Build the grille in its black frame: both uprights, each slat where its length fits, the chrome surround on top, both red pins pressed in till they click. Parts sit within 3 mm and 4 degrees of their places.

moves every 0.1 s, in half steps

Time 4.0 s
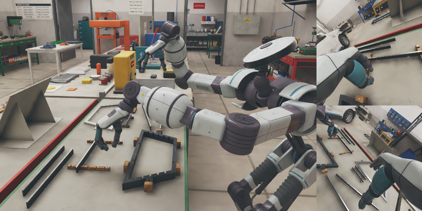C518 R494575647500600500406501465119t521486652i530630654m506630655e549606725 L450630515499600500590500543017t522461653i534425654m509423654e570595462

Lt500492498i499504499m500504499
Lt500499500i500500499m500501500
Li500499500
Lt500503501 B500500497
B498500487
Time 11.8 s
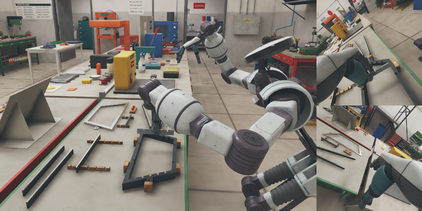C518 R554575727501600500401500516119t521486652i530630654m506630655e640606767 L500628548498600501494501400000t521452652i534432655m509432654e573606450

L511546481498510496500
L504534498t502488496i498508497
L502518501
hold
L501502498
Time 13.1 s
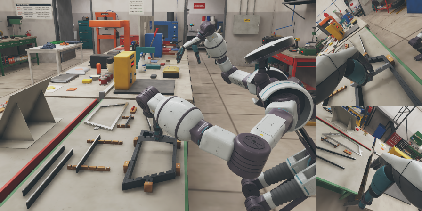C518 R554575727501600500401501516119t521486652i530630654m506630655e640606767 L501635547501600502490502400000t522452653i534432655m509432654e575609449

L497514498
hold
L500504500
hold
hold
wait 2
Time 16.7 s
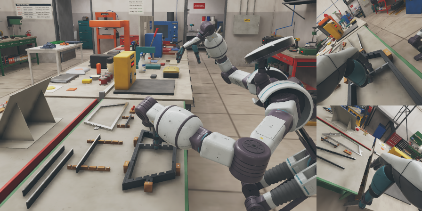C518 R554575727501600500401501516119t521486652i530630654m506630655e640606767 L500645546502600503489503401012t522458653i534426655m509426654e576612448

Lt500501500
hold
L500498500
L500496500
L500492500
L500478500e497488501
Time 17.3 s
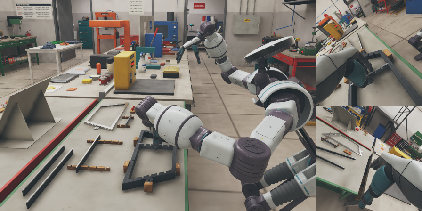C518 R554575727501600500401501516119t521486652i530630654m506630655e640606767 L500644546502600503489503401015t522459653i534424655m509424654e576612448

L500456500e493478503
L497430508500496500500
L490414522500488500500
L479424542498478499500
L470454559498470499500
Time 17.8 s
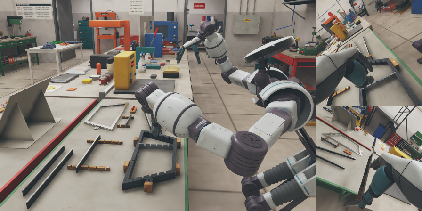C518 R554575727501600500401501516119t521486652i530630654m506630655e640606767 L498628550502600503497503400015t522459653i534424655m509424654e572607451

L465486570500464500500
L464498575499460502500
L464500575499460502500e469492528
L464500575501460503500e468486529
L464502575501460503500
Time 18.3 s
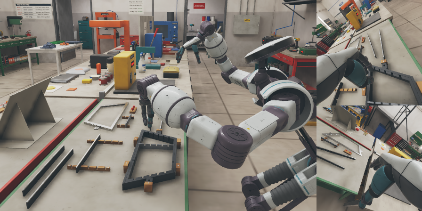C518 R554575727501600500401501516119t521486652i530630654m506630655e640606767 L489626569502600502530502405015t522459653i534424655m509424654e563605459

L464502575501460503500
L464500575499460502500
L464502575499462502500
L463502576499462504500
L464502575499460504500e458484556
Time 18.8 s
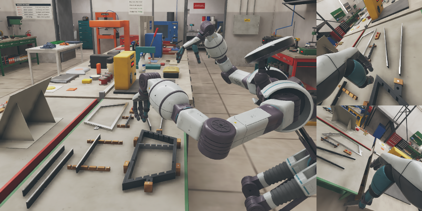C518 R554575727501600500401501516119t521486652i530630654m506630655e640606767 L480626587501600502560501420015t522459653i534424655m509424654e552603471

L464502575498460503500e455480564
L464500575499460502500e454480568
L464504575499460502500e455486571
L463502576499460502500e456484576
L463502576498460503500
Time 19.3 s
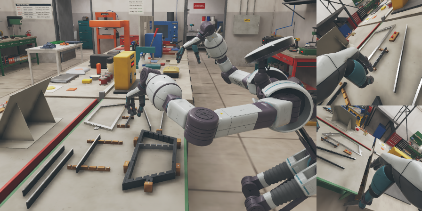C518 R554575727501600500401501516119t521486652i530630654m506630655e640606767 L471626606501600501584500446015t522459653i534424655m509424654e540598489

L464502575498460503500
L464500575498462503500
L464502575499462502500
L464510575498462503500e469484600
L467524571496462502500e474490600
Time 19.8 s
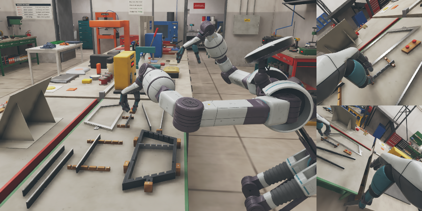C518 R554575727501600500401501516119t521486652i530630654m506630655e640606767 L462626625500600501597500477015t522459653i534424655m509424654e531595512

L474538557498470503500e481502579
L484552535499482502500e489518548
L492550512499492502500
L497532501
hold
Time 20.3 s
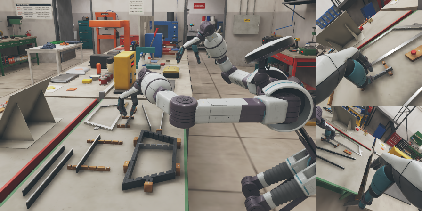C518 R554575727501600500401501516119t521486652i530630654m506630655e640606767 L458636633499600499600501492015t522459653i534424655m509424654e528597524

L500504500
hold
hold
hold
L501514498t500501500m500499500
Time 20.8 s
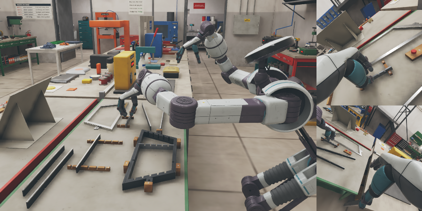C518 R554575727501600500401501516119t521486652i530630654m506630655e641606767 L458636633499600499600501492015t522459653i534424655m509424654e528598524

L500530500503500499500
L500540500
L500534500
L502524501
L500512500
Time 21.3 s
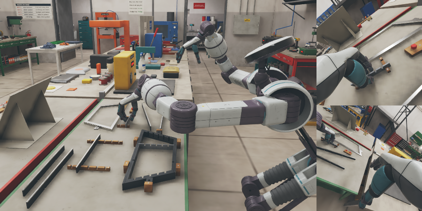C518 R554575727501600500401501516119t521486652i530630654m506630655e641606767 L458644633499600501600501492016t522460653i534424655m509423654e528602523

hold
hold
L500500500
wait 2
Lt500498500i500504500m500503500
L500498500498500499500t500496500i500506500m500505500
Li500506500m500505500
Lt500497501i500506500m500505500
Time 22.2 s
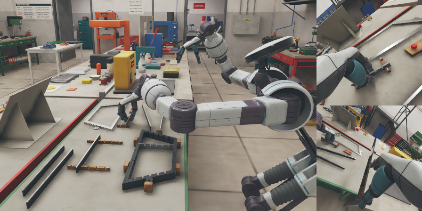C518 R554575727501600500401501516119t521486652i530630654m506630655e641606767 L458644633500600500600500492008t522457653i534429655m509428655e528602523

Lt500497501i500506500m500505500
Lt500496500i500505500m500505500
Li500502500m500505500
Lt500494498i499504498m500502499
L500498500t501489496i498507497m499503497
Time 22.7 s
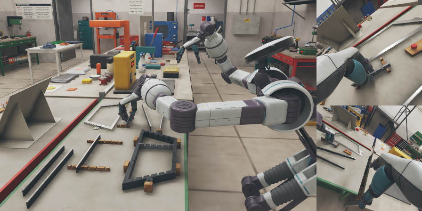C518 R554575727501600500401501516119t521486652i530630654m506630655e641606767 L458644633500600500600500492002t522455654i534433655m509433655e528602523

L500492500t501485494i498508496m499505496e499490502
L500476500t501486495i498508497e499480502
L501456498t501486496e499474502
L504428491500504500500e502466489
L507410476500510500500i498508497e506460477
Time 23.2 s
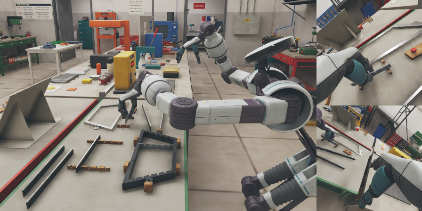C518 R554575727501600500401501516119t521486652i530630654m506630655e640606767 L458636632500600500600500491000t521454653i534434655m509433654e528597523

L516422443500520500500e517472432
L526450411500530500500e527486398
L531482389501538498500e539510370
L534492385501540498500e549518366
L535504384501540498500e554522373
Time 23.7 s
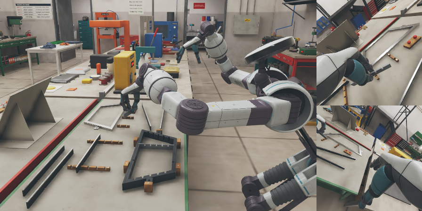C518 R554575726501600500401501516119t521486652i530630654m506630655e640606767 L464624611499600500594501466000t521453653i534434655m509433654e536595498

L534500388501540498500e559518383
L535500386499542497500e562518393
L536502385499542497500e566516398
L535504384499540497500e570516403
Re494504501 L534504385502540497500e572516411
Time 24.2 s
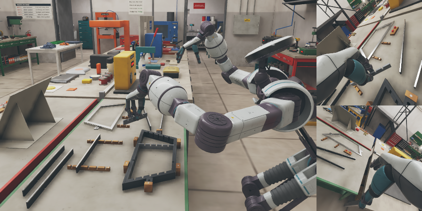C518 R554575727501600500401501516119t521486652i530630654m506630655e641606767 L473624583498600499576501435000t521453653i534434655m509433654e552599471

L534502388502542497500
L535502386499542497500
L535500386499540497500
L534500385499540497500
L534502385499540497500e561502449
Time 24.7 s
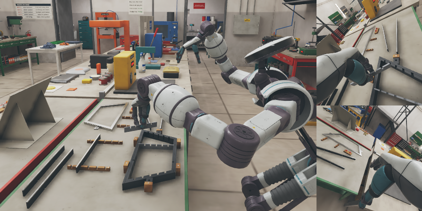C518 R554575727500600500401500516119t521486652i530630654m506630655e640606767 L482624555498600500549501413000t521453653i534434655m509432654e569603453

L534502385499542497500e556498456
L535502386499542497500e552500462
L535502386499542497500e544504470
L535502386499540497500e543498471
L535504386498540496500
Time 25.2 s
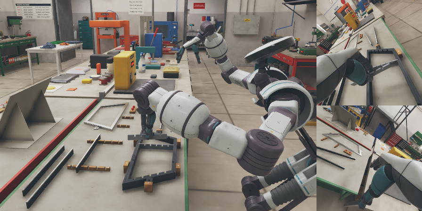C518 R554575727501600500401501516119t521486652i530630654m506630655e640606767 L491624526498600501515501401000t521453653i534434655m509432654e583602443

L532518394498538496500
L528534408498534496500
L517548439499522497500
L508548470499510497500
L501536491
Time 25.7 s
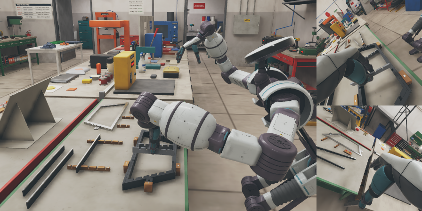C518 R554575727501600500401501516119t521486652i530630654m506630655e640606767 L497632507499600501492501400000t521453653i534434655m509432654e590604439

L500518500t503486496i498509497
hold
hold
hold
hold
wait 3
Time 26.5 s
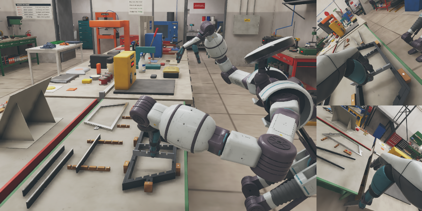C518 R554575727501600500401501516119t521486652i530630654m506630655e640606767 L497634507500600500492500400000t522453653i534434655m509432654e590604439

L498506499497496498500
L497514501493494496500
L497516501495494497500
L499514502
L501510498498498499500
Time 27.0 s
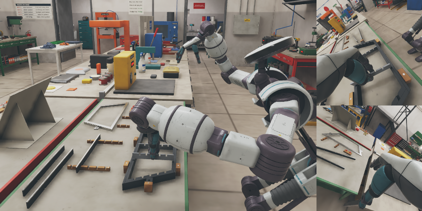C518 R554575727501600500401501516119t521486652i530630654m506630655e640606767 L496637507502600498495498400000t522453653i534434655m509432654e590605439

hold
L500502500500500500500
hold
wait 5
L500502500
L500506500i497510496m500505498
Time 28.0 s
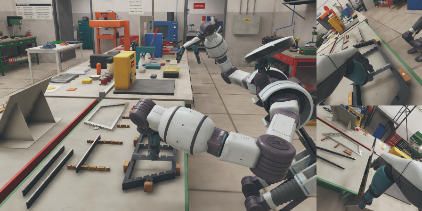C518 R554575727501600500401501516119t521486652i530630654m506630655e640606767 L497638507502600497495497400000t522453653i534434655m509432654e590605439

L500510500
L500512500
L500512500
L500510500
L500510500
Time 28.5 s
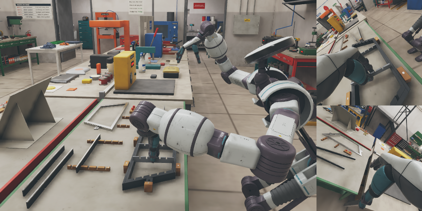C518 R554575727501600500401501516119t521486652i530630654m506630655e640606767 L497641507502600497495497400000t522453653i534434655m510432654e590606439

L500510500
L500510500
L498510499
L500512500
L500512500
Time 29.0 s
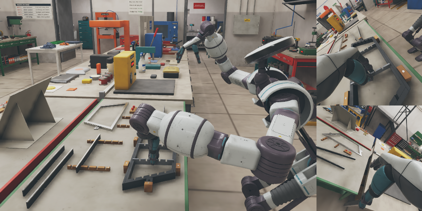C518 R554575727501600500401501516119t521486652i530630654m506630655e640606767 L496643507502600497496497400000t522453653i534434655m510432654e590606439

L500512500e504492498
L500510500e500496500
L500506500e500498500
L500506500
hold
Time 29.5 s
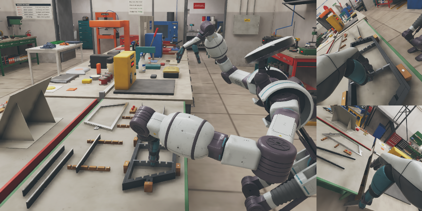C518 R554575727501600500401501516119t521486652i530630654m506630655e640606767 L497645507502600497495497400000t522454653i534434655m510432654e591606439

hold
L500500500
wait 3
Lt502491497i499506498m499503499
Lt500499500i500501500m500501500
Lt500501500i500499500m500499500
hold
Lt500501500i500499500m500499500
